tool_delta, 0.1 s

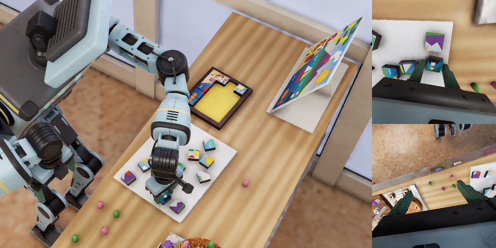R -291 1356 753, 0 100 0, 57 0 82, 110. L 5 1548 825, -1 100 1, -74 0 -68, 43. Base. Camera 1579, 4 81 58, 100 -5 0

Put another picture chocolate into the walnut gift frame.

R500500500 L500500502500500500488 B500500500
